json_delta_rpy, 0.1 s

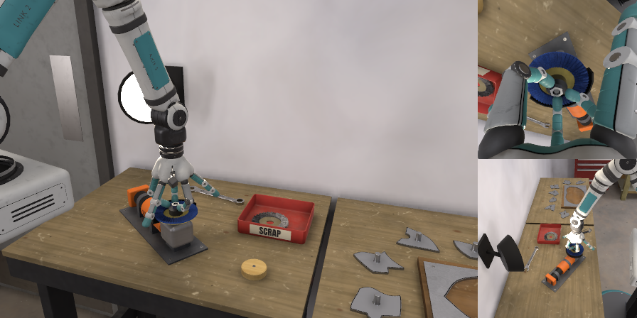R 470 -77 984, 0 0 -100, 24 97 0, 26, tips 0 -21 133, 112 -36 130, 13 17 133, -12 17 132, -112 -37 129. Base. Camera -221 -683 1480, 80 47 -37, 51 -86 0

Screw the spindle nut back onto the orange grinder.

{"arm": {"position": {"x": 0.1, "y": -0.4, "z": -0.4}, "rotation": {"roll": 0.0, "pitch": -0.2, "yaw": 11.1}, "grip": 0.16, "thumb": {"thumb_x": 0.0, "thumb_y": 1.0, "thumb_z": 0.0}}}
